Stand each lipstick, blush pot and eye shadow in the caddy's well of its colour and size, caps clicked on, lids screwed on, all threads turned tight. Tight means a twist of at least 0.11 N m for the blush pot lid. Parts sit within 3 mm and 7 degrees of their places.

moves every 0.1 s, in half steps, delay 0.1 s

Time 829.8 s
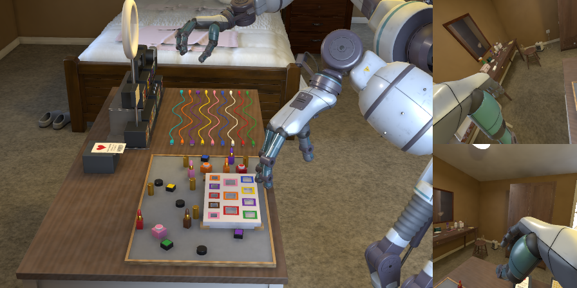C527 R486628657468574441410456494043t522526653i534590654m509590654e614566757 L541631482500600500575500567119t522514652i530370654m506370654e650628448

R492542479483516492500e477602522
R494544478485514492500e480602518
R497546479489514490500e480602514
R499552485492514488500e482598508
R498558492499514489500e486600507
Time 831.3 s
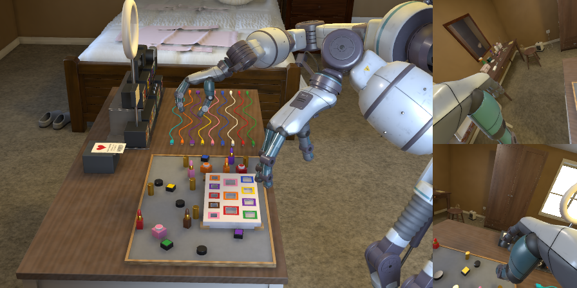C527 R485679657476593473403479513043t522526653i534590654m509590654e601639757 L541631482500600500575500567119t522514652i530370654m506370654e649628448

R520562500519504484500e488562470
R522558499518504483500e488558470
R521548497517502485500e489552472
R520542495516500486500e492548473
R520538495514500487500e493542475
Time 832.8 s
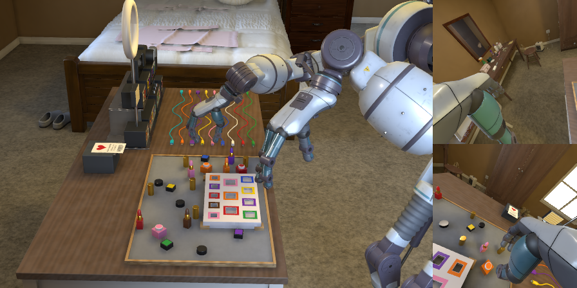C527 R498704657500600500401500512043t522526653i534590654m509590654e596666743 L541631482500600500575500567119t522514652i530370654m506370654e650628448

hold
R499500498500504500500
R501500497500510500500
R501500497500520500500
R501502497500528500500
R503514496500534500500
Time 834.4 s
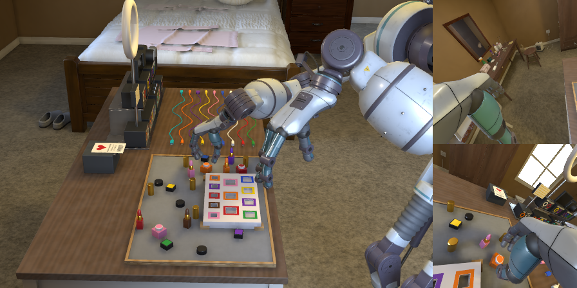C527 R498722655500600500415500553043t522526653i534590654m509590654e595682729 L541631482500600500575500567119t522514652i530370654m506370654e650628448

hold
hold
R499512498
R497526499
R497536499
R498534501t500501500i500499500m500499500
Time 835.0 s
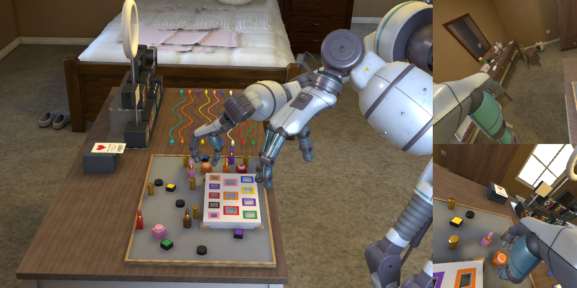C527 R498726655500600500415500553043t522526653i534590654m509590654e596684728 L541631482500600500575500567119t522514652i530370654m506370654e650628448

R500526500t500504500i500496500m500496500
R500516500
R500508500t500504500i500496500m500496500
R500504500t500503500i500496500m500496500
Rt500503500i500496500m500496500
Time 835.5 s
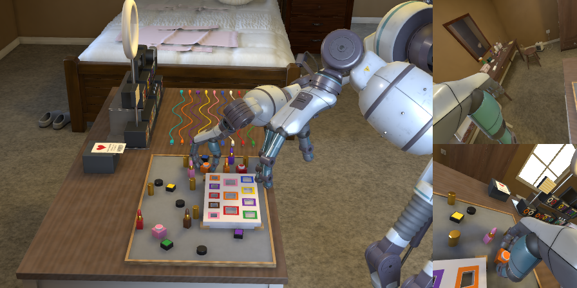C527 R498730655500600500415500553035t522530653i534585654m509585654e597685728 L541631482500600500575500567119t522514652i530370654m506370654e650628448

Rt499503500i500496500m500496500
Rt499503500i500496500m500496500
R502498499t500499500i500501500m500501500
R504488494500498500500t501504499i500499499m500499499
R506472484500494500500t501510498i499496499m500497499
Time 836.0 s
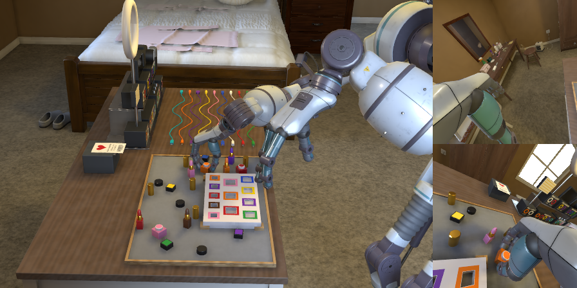C527 R498730655500600500415500553031t521531653i534582655m509582654e597685728 L541631482500600500575500567119t522514652i530370654m506370654e650628448

R514452460500488500500t501514497i499493498m500494498e483488497
R526444437500480500500
R535458419500474500500i499493498m500493498
R539482409499472498500
R539494404499470498500t501512497
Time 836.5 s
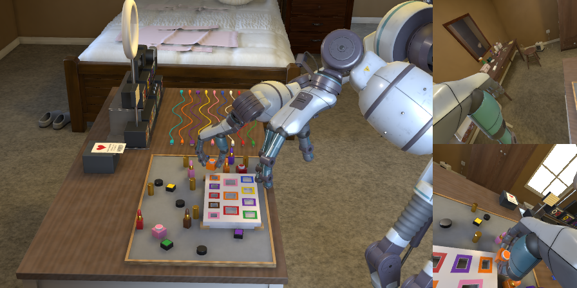C527 R504720641499600500408499538027t522534653i533581654m509581654e593684726 L541631482500600500575500567119t522514652i530370654m506370654e650628448

R539500404500470500500e482516466
R539500404500470500500e481516465
R538500407499470498500e484518461
R535498415497474499500e487516462
R530502428497478499500
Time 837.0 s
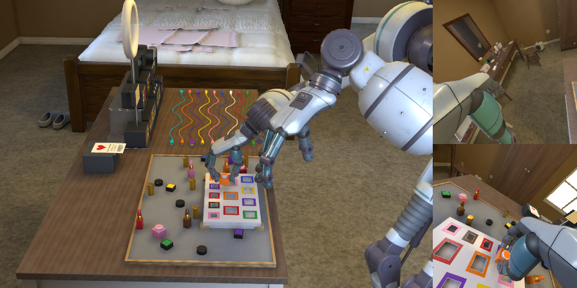C527 R514719615500600501401500512027t522534653i533581654m509581654e589689716 L541631482500600500575500567119t522514652i530370654m506370654e649628448

R521508450499484498500
R512514470500490500500
R505518487
R503516496
R501510502
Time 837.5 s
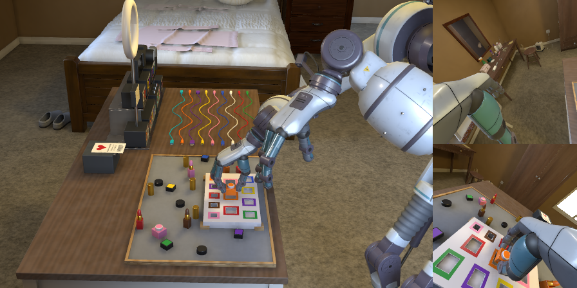C527 R518722606500600501400500502027t522534653i533581654m509581654e588692710 L541631482500600500575500567119t522514652i530370654m506370654e649628448

hold
R500502500
hold
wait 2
R500500500
R500504500502500499500
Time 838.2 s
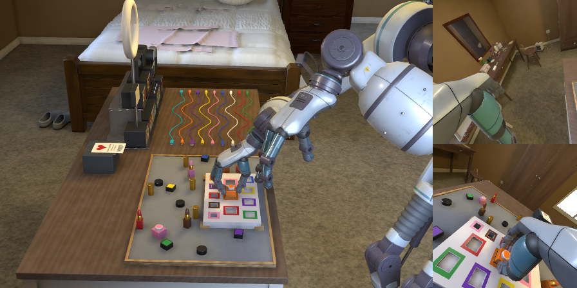C527 R518723606500600500400500502027t522534653i533581654m509581654e589693710 L541631482500600500575500567119t522514652i530370654m506370654e649628448

R500508500
R500510500
R500510500
R500510500
R500512500
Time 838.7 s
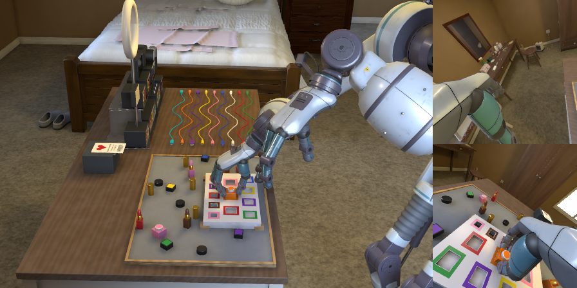C527 R518725606500600501400500502027t522534653i533581654m509581654e589693710 L541631482500600500575500567119t522514652i530370654m506370654e649628448

R500512500
R500500500
hold
hold
hold
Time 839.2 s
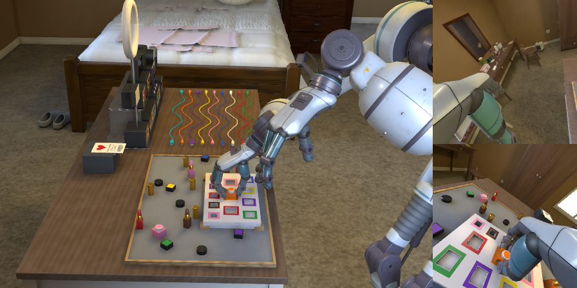C527 R518726606500600501400500502027t522534653i533581654m509581654e589694710 L541632482500600500575500567119t522514652i530370654m506370654e650628448

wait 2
R500502500t501510498i500495499m500495498
Rt500504499i500498499m500498499
Rt500499500i500501500m500501500
R500504500
Rt500499500i500501500
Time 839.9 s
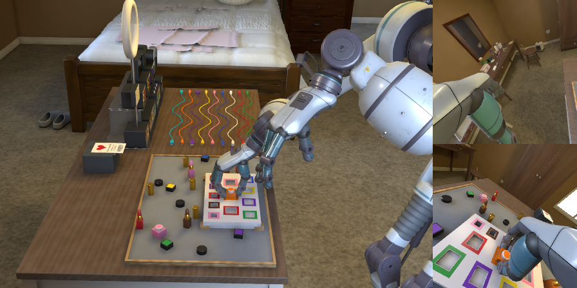C527 R518726606500600501400500502028t522533653i534582654m509582654e589694710 L541631482500600500575500567119t522514652i530370654m506370654e649628448

Rt500498500i500501500m500501500
Rt500496500i500503500m500503500
R500500500t500493500i500507500m500507500
R499490498t500492501i500509501m500508500
R492472493501496502500t500493501i500508501m500505500
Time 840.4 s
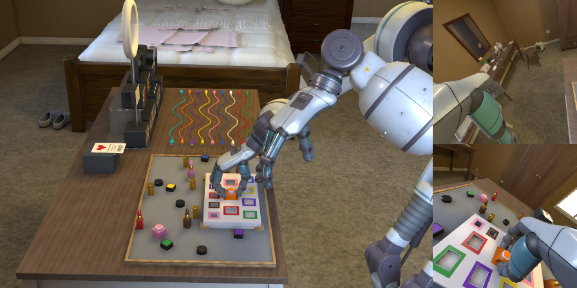C527 R518726606500600501400500502034t521530652i534585654m509586654e589694710 L541631482500600500575500567119t522514652i530370654m506370654e649628448

R477448480501490502500t500499500i500502500m500501500
R462434467500482500500t500501500i500499500
R442448452499474498500
R428470441500468500500e447474458
R421488435500466500500e450476455
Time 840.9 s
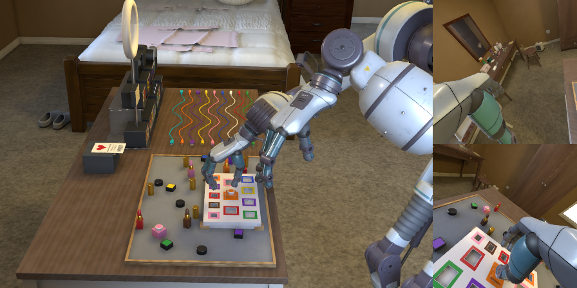C527 R511714599500600501401500489044t521526653i534590654m509590654e581690704 L541631482500600500575500567119t522514652i530370654m506370654e649628448

R421494435498466501500e456478452
R423498435498466501500e458480449
R423500435498466501500
R421500435496466502500
R420500434496466502500
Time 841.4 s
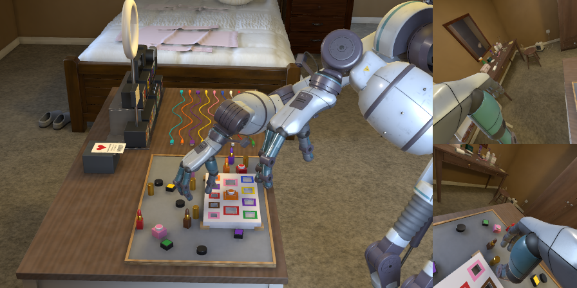C527 R490713582500600502409501459043t521526653i534590655m509590654e568684690 L541631482500600500575500567119t522514652i530370654m506370654e649628448

R421502435498466501500
R424502436498466501500
R431510442496470502500
R442522452496474502500
R459536469499482503500
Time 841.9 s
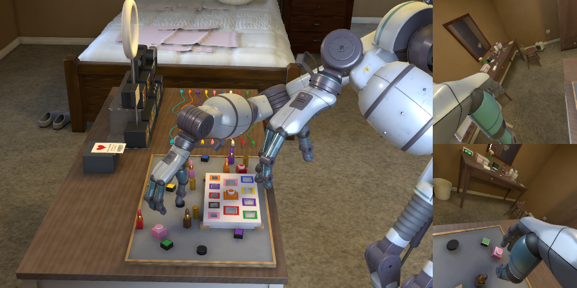C527 R469714564500600501427501432043t521526653i534590655m509590654e557676668 L541631482500600500575500567119t522514652i530370654m506370654e649628448

R474540481499490503500
R489536492
R496524497498498501500
R500512500
hold
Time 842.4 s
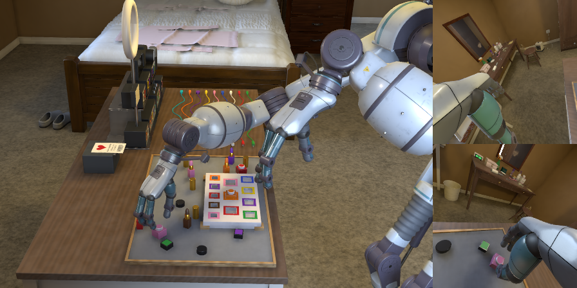C527 R464721560500600501432500427043t521526653i534590655m509590654e557676663 L541631482500600500575500567119t522514652i530370654m506370654e649628448

R500502500
hold
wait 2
R500512500
R500524500e501502502
R500532500
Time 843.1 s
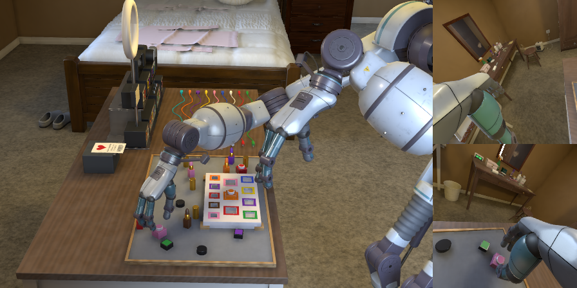C527 R464723560500600500432500427043t521526653i534590655m509590654e557677663 L541631482500600500575500567119t522514652i530370654m506370654e649628448

R498530501t500501500i500498500m500499500
R500526500t500504500i500495500m500495500
R501518502
Rt500504500i500495500m500495500
R500504500t500504500i500495500m500495500
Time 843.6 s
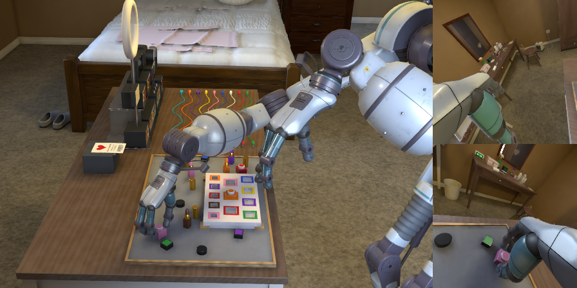C527 R464730560500600500432500427037t522529653i534586655m509586654e558678663 L541631482500600500575500567119t522514652i530370654m506370654e649628448

Ri500495500m500495500
Rt500504500i500495500m500495500
Rt499500500i500499500m500501500
R503498501t500505499i500498499m500499499
R505488506500498500500t501511497i499496498m500496498
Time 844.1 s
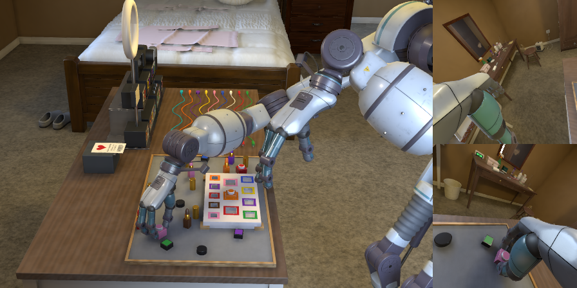C527 R464730560500600500432500427030t521531653i534581655m509582654e558678663 L541631482500600500575500567119t522514652i530370654m506370654e649628448

R511472515500496500500t502514497i499494498m500493498
R526446532500490500500
R543430550500484500500i499493498
R556432569500478500500
R563450577500476500500i499493499
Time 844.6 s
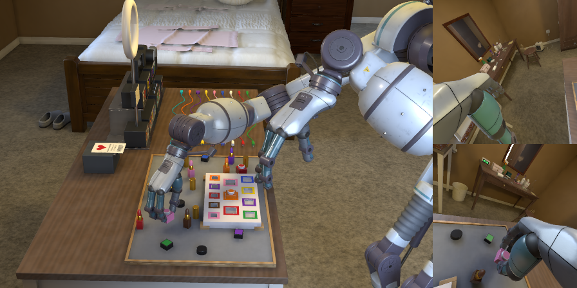C527 R470718568498600500438499421027t522533653i533581654m509581654e559677673 L541631482500600500575500567119t522514652i530370654m506370654e649628448

R566474579501474497500t501513497m499494498
R567492581501474497500e528490597
R565498582501474497500
R565500582501474497500
R567500581500474496500
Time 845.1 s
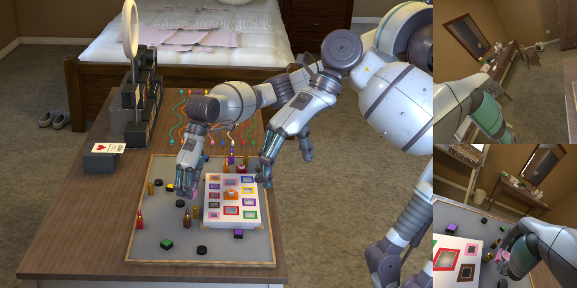C527 R488713589498600501458500409027t522533653i533581655m509581654e566675699 L541631482500600500575500567119t522514652i530370654m506370654e650628448

R566502579498474496500
R566500579499474498500
R567502581501474497500
R567500581501474497500
R564502580501474497500
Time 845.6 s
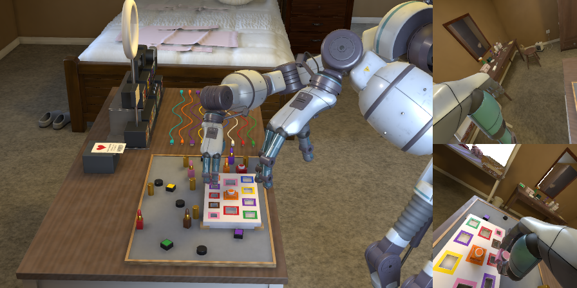C527 R506713610498600500480500402027t522533653i533581655m509581654e577670722 L541631482500600500575500567119t522514652i530370654m506370654e650628448

R558510572501478497500
R549522561501482497500
R535536541501486497500e525482535
R520540524499490498500
R508534512
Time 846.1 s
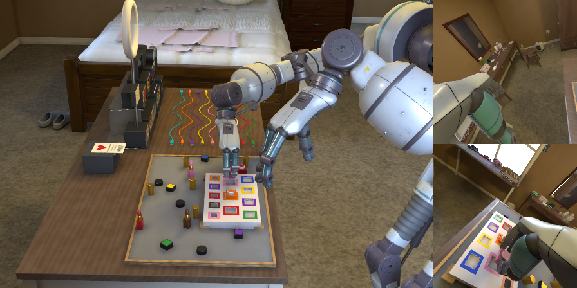C527 R519719625499600500497500400027t522533653i533581655m509581654e587663737 L541631482500600500575500567119t522514652i530370654m506370654e650628448

R503522505
R500510500502500499500
R500504500
hold
R500502500
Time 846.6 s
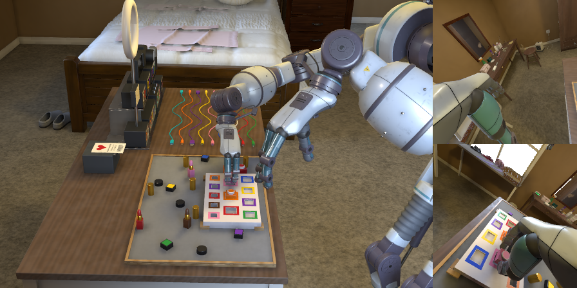C527 R519723626499600501498501400027t522533653i533581655m509581654e588664738 L541631482500600500575500567119t522514652i530370654m506370654e650628448

hold
hold
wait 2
R500502500497500499500
R498506501
R498508501t500512497
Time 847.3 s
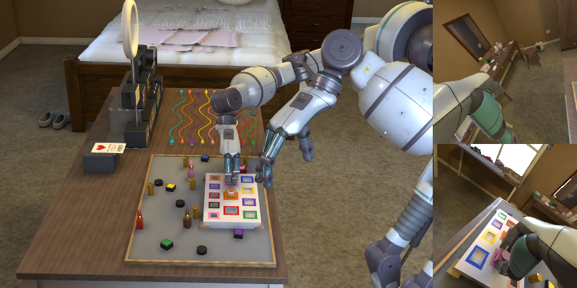C527 R519723626500600500498500400027t522533653i533581655m509581654e588664738 L541631482500600500575500567119t522514652i530370654m506370654e650628448

R499506498
R502506499
R500508500
R500510500
R500508500
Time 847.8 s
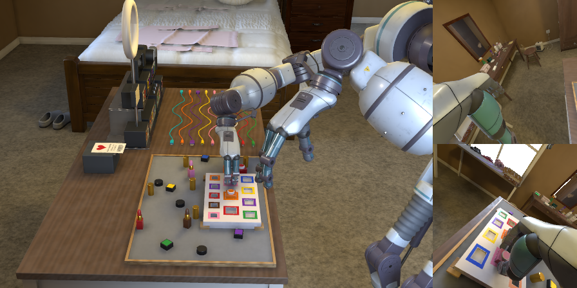C527 R519725626500600499498499400027t521533653i533580655m509581654e589665738 L541631482500600500575500567119t522514652i530370654m506370654e649628448

R500504500
hold
hold
R500502500t500506499i500497499m500497499
R500504500t501500500i500500501m500499500
Rt500499500i500501500m500501500
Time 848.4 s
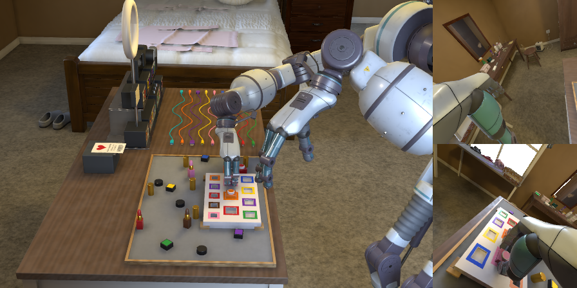C527 R519726626500600499498499400027t521533653i533581655m509581654e589666737 L541631482500600500575500567119t522514652i530370654m506370654e650628448

hold
Rt500499500i500502500m500501500
Ri500502500m500501500
Rt500495500i500506500m500506500
R498502501t500492500i500510499m500508499
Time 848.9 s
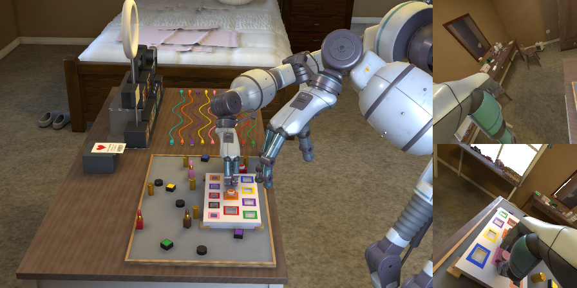C527 R519726626500600500498500400031t521531653i533582655m509583655e589666737 L541631482500600500575500567119t522514652i530370654m506370654e650628448

R498490501t500491501i500510500m500506500
R498474496t500495501i500503500m500500501
R490448483500504500500t500501500i500497500m500498500
R479432464500508500500t500505500
R466444441500514500500
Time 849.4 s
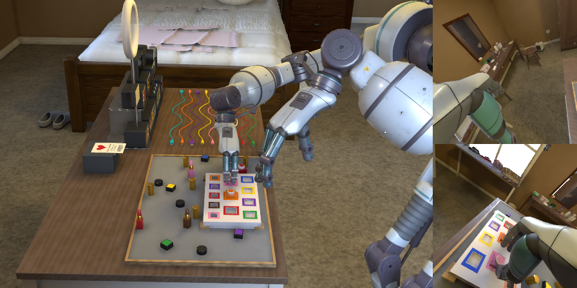C527 R518719624500600500496499400043t521525653i533589655m509588655e587665737 L541631482500600500575500567119t522514652i530370654m506370654e649628448

R455468422500520500500
R448488412500522500500
R444496409500522500500
R444500409500522500500
R447500410501522502500
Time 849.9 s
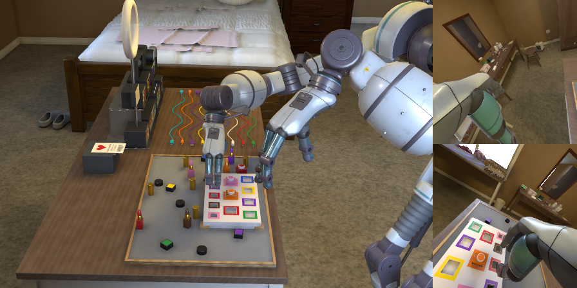C527 R505713603501600500479500402039t521528653i533588654m509587654e576671720 L541631482500600500575500567119t522514652i530370654m506370654e649628448

R447500410499522503500
R446502408499524503500
R444502409501524502500
R446502408501522502500
R446502408499522503500
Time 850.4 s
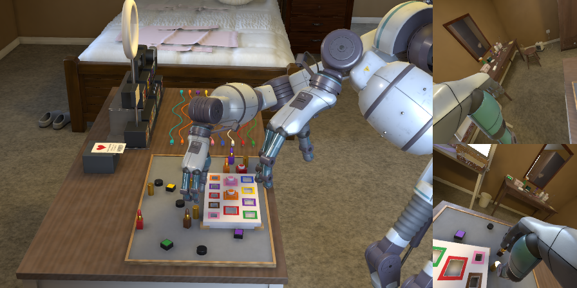C527 R490713579501600500459501409039t521528653i533588654m509587654e565676696 L541631482500600500575500567119t522514652i530370654m506370654e649628448

R447502410500522504500e470498408
R447502410502522504500
R446508413501522502500
R451528419499520503500
R459550431500518504500
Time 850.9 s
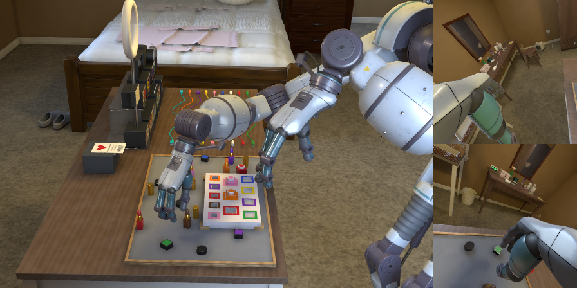C527 R476714556501600501442501419039t521528653i533588654m509587654e557675669 L541631482500600500575500567119t522514652i530370654m506370654e649628448

R471556452500514504500
R483550473499508503500
R493536490
R499524498
R500512500
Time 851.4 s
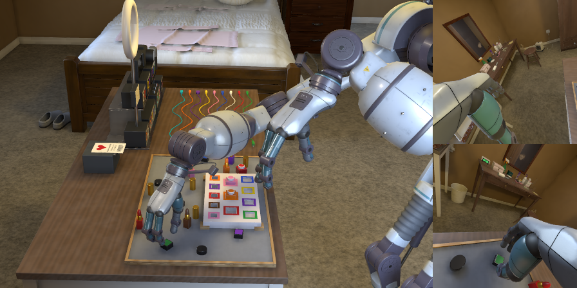C527 R470725546500600500435500424039t521528653i533588654m509587654e557677655 L541631482500600500575500567119t522514652i530370654m506370654e649628448

R500508500
hold
hold
hold
R501514502
R501526502t500501500i500499500m500499500
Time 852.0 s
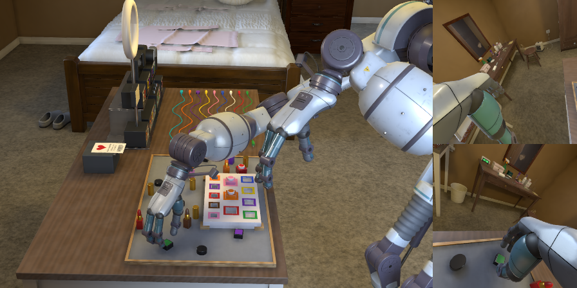C527 R470726546499600500435500424039t521528653i533588654m509587654e558678655 L541631482500600500575500567119t522514652i530370654m506370654e649628448

R500528500t500505500i500496500m500496500
R499518498
R500512500t500505499i500496500m500496500
Rt500505500i500496500m500496500
Ri500496500m500496500
